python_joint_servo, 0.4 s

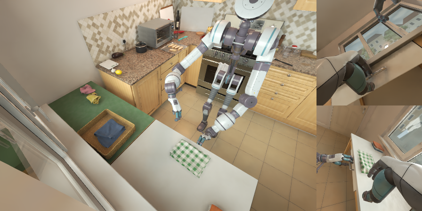R joints 49 31 -31 87 60 -69 -31, 766 -163 920, 9 0 -100, 57 82 5, 53, tips 22 21 154, 30 95 154, 6 95 154. L joints 36 11 -54 43 -115 -60 152, 785 95 687, 94 0 -33, -33 0 -94, 28, tips 21 -33 153, 30 -83 155, 6 -78 153. Torso joints 548. Base. Camera 1465 237 1859, -54 -45 -71, -62 79 -4
right.servo_j([0.849, 0.533, -0.547, 1.524, 1.040, -1.202, -0.546])
right.gripper.move(0.053)
right.move_thumb(0.022, 0.021, 0.154)
right.move_index(0.030, 0.095, 0.154)
right.move_middle(0.006, 0.095, 0.154)
left.servo_j([0.621, 0.185, -0.939, 0.754, -2.002, -1.054, 2.649])
left.gripper.move(0.028)
left.move_thumb(0.021, -0.033, 0.153)
left.move_index(0.030, -0.083, 0.155)
left.move_middle(0.006, -0.078, 0.153)
torso.move(0.548)
base.move(0.000, 0.000, 0.000)

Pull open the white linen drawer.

right.servo_j([0.847, 0.532, -0.548, 1.519, 1.041, -1.201, -0.548])
right.move_thumb(0.021, 0.021, 0.154)
left.servo_j([0.634, 0.176, -0.941, 0.731, -2.001, -1.047, 2.658])
left.gripper.move(0.032)
left.move_thumb(0.021, -0.032, 0.153)
left.move_middle(0.005, -0.087, 0.156)
